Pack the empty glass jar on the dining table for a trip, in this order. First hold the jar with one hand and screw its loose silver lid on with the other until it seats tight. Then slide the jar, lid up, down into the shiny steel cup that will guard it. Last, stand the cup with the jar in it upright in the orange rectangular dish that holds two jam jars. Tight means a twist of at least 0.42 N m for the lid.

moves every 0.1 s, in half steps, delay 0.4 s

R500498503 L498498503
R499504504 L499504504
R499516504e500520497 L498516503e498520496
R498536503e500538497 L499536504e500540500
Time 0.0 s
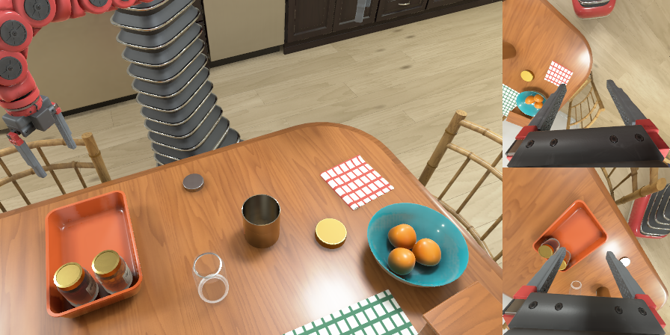C547 R387644392500600500540500592080e416570431 L564611482500600500540500592080e541546526

R498554503e498554499 L499554504e501556498
R499560502e500560497 L499562504e501560498
R500556503e501556498 L498558503e500556500
R499548504e501550498 L496548505e498550499
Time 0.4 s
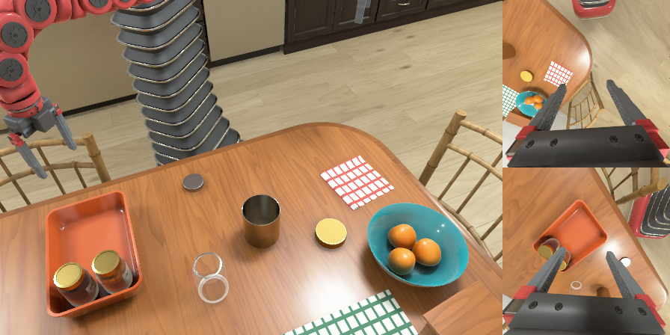C547 R387645392500600500540500592080e416570431 L564612482500600500540500592080e541546526

R499540504e501548498 L496540505e497544498
R499528504e501538498 L498526506e497532495
hold
L498504503
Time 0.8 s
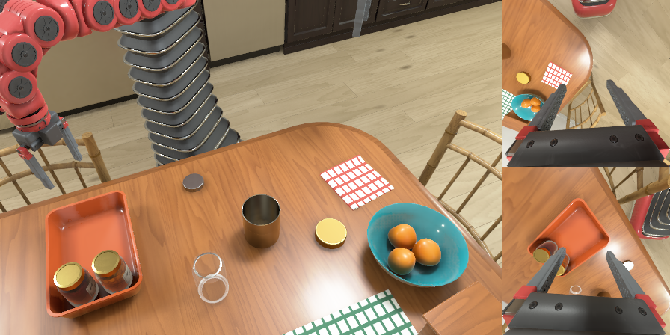C547 R387654392500600501540500592080e416578431 L564621482500600500540500592080e541555526

hold
hold
hold
R522500492494508498500 L497518488491506495500
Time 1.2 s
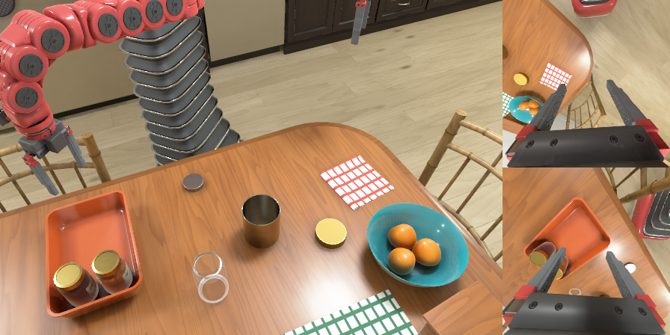C547 R387659392500600500540500592080e416585431 L564626482500600500540500592080e541561526

R549502477490518497500 L493540469480514490500
R589506461481532495500 L488568447468524482500
R612506451478540496500 L481582434458530479500
R603504456479538494500 L474572439461528482500
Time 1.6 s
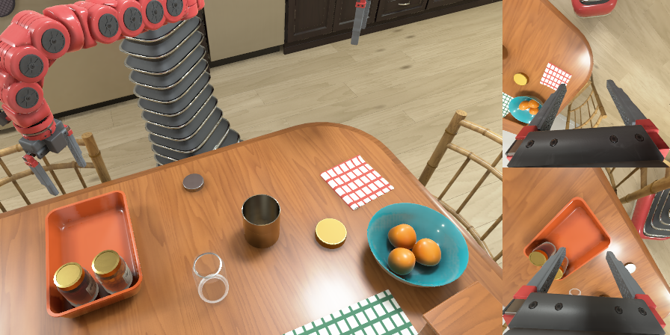C547 R387659392500600500541500591080e417585431 L564626482500600500540500591080e541561526

R577502466484528495500 L477548451468522485500
R552502480489520494500 L480530467477516490500
R536502483491514495500 L484524478485512490500
R534500486492514497500 L488524483486510492500
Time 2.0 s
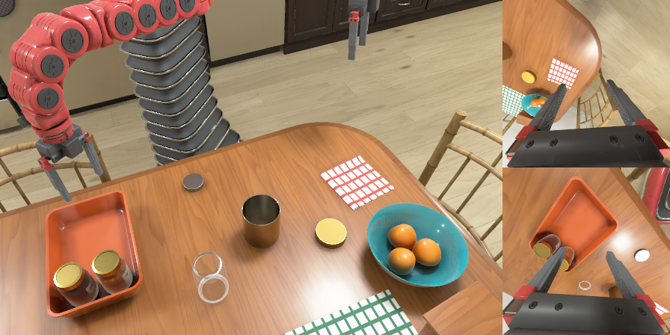C547 R399660386501600492554506584080e424585432 L563636475508599486551508586080e541572530

R535500487494512498500 L492524484486510492500
R533498488494514498500 L489520481486512492500
R528498487492514497500e517504501 L487514475485514490500e463580492
R530498485492514497500e510580513 L489516476485510490500e442610477
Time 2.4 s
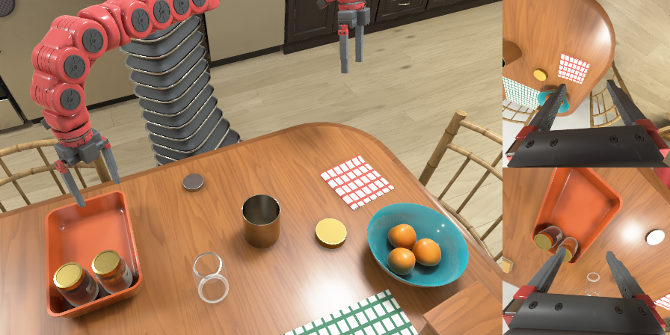C547 R408661382503599485563510577080e431585434 L560642469512596473559515580080e538581534

R539500480491516495500e501608518 L486528479483510489500e415638466
R557502476489516494500e497622523 L489544481480508487500e395638466
R579508473488516493500e499610524 L487558485481510485500e387626469
R591510475489518491500e506582522 L482560484481512482500e392604479
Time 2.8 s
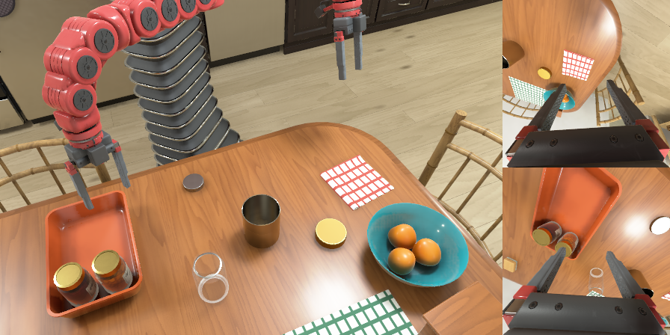C547 R413661379503598481570511571080e435586435 L558645465514593465566518573080e535589536

R595510473486524489500e515560517 L476566476476516476500e384604483
R608508460481534485500e526552513 L466578466469522468500e372618491
R624508450476540481500e533556510 L457590458462526460500e362640501
R638508441474546477500e537560501 L448604459459526452500e363662522
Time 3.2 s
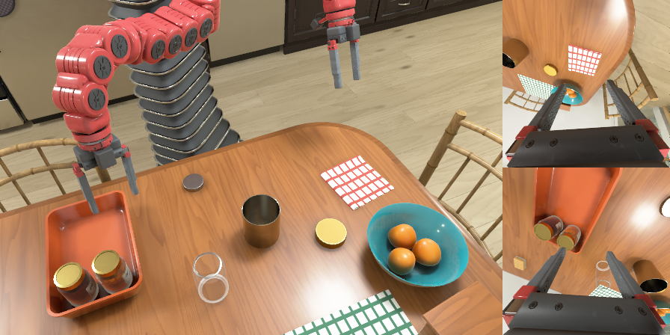C547 R420661375503597476576514563080e435599437 L557650461517588455570521568080e523605532

R647512440475548473500e544564496 L444610464458526447500e376668545
R651508438472548471500e555560492 L438606469456524443500e386662561
R640508442475546470500e566550493 L439594477459522445500e407644570
R619502451477538474500e569534496 L443580486466516453500
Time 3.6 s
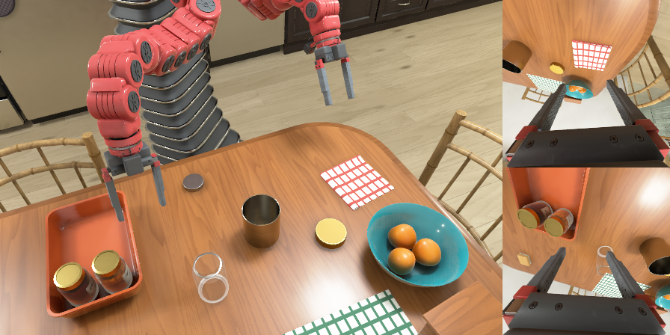C547 R438663367504593465588513545080e440610440 L551664454523574437582520554080e501627531

R587502464483528479500 L455560493473510463500
R550498478 L470536497
L484518500
R507496498497504498500
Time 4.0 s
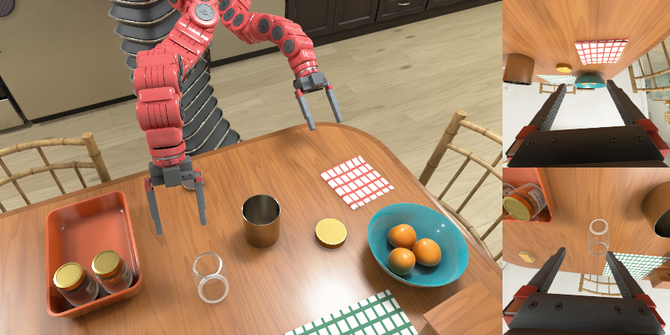C547 R460665358507588452598504522080e449617439 L542679450532552420591506540080e486649540

hold
L500498503498500499500
hold
hold
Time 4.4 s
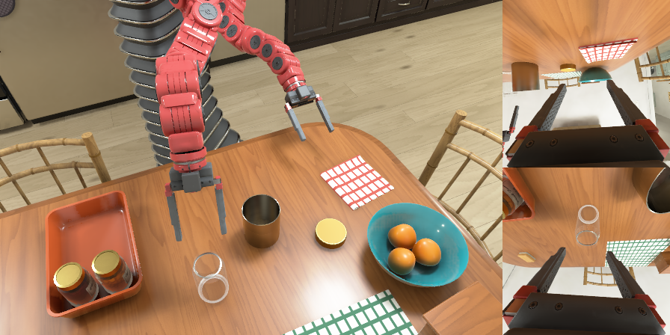C547 R466665355508585448599500514080e453619439 L538684449534543416593500538080e482656544

hold
hold
hold
hold
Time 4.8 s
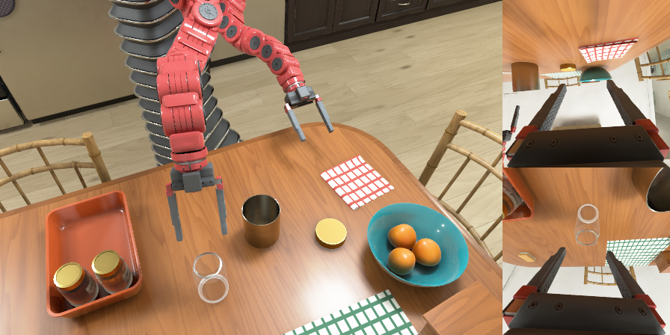C547 R466665355507585448599500514080e453619439 L539684449534542416593500538080e482656544

R498494503 L499494504
R496494505
hold
L498496503
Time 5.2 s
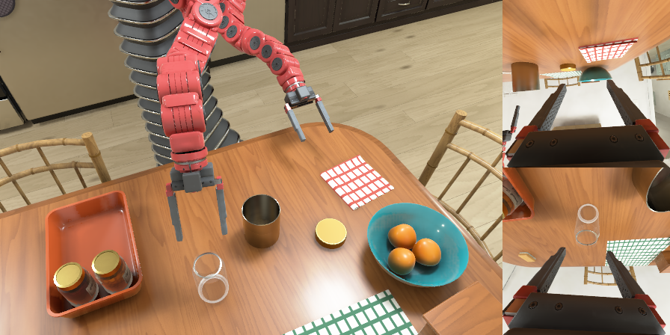C547 R466665355507585448599500514080e453619439 L539684449534542416593500538080e482657544

hold
hold
R502512491
R503528480
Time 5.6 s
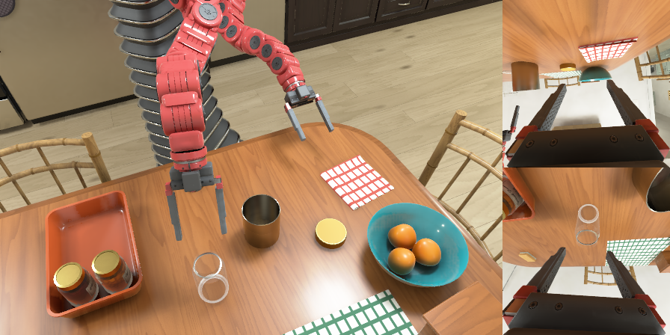C547 R466664355507585448599500514080e453619439 L539684449534542416593500538080e482656544

R505542468
R504546465
R503548467
R504546472
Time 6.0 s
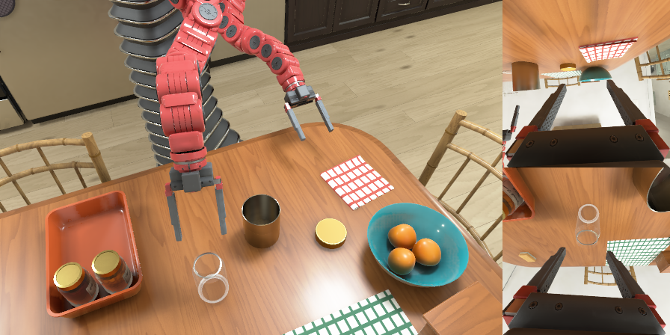C547 R466665355507585448599500514080e453619439 L538683449534542416593500538080e482656544

R503542474
R502536478
R502524484
hold
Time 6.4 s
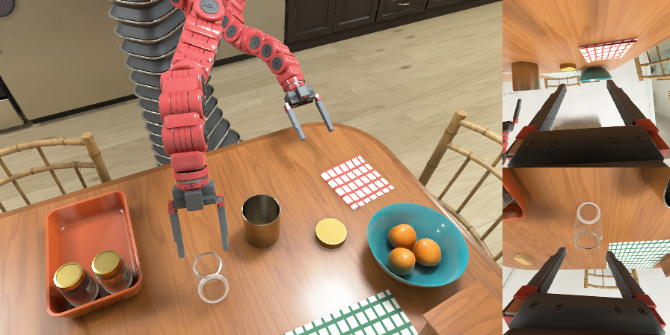C547 R466673349508585448599500514080e458618435 L539684449534542416593500538080e482656544

hold
R500498503497500500460
R499498504500500500460
R499498504500500500460
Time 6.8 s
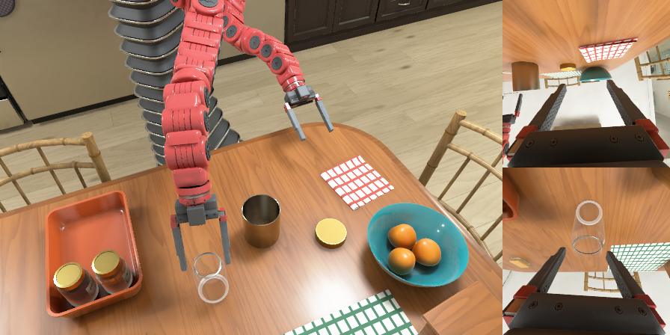C547 R467679346508585448599500514080e461617432 L538684449534542416593500538080e482656544

R499496502500500500460
R499496502500500500460
R499496502500500500490
R499496502500500500490
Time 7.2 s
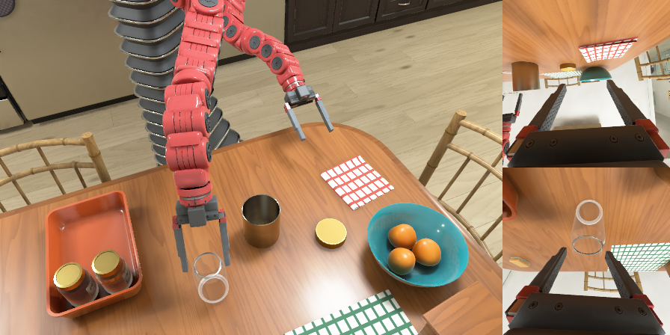C547 R467679345507585447599500514069e461617432 L538683449534542416593500538080e482656544

R498496503498500499490
hold
hold
hold
